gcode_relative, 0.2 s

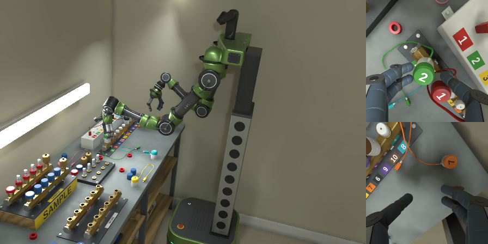R 502 -197 152, 0 0 -100, -64 -77 0, 49, tips 0 -34 145, 12 32 147, -12 33 147. L 667 232 107, -3 1 -100, 71 -70 -3, 46, tips 0 32 145, 12 -32 147, -12 -31 146. Base. Camera -162 2007 1119, 18 -89 -41, -96 -24 10

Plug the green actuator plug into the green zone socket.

T1 G91 G1 X0.3 Y0.0 Z25.3 A0.0 B0.0 C0.0 S49.5
T2 G91 G1 X-0.2 Y0.0 Z24.0 A0.0 B0.0 C0.0 S46.5
